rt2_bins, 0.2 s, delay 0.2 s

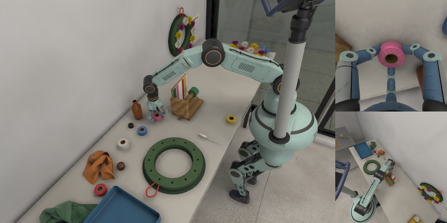R 557 291 879, 3 -8 -100, 91 42 0, 49, tips 0 -32 146, 30 16 146, -28 17 146. Base. Camera -64 995 1805, 44 -57 -69, -84 -53 -9

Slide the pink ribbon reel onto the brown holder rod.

0 126 126 163 139 129 128 193 128 128 128 128 128 128 128 128 128 128 128 128
